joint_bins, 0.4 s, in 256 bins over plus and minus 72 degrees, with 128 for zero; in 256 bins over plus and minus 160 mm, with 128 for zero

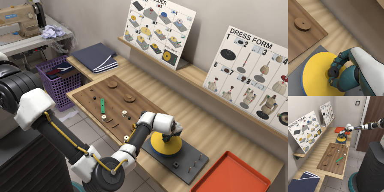R joints -9 57 99 48 -50 14, 427 -501 77, 0 0 -100, 100 -6 0, 24, tips 14 28 124, 24 67 126, 7 67 126, -10 42 56, -22 42 51. Torso joints 435. Base. Camera -245 -697 919, 67 34 -66, 51 -86 8

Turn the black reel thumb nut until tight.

146 96 127 66 82 192 26 128 125 128 128 130 128 128 129 128 128 128 129 129 127 129 128 128 128 128
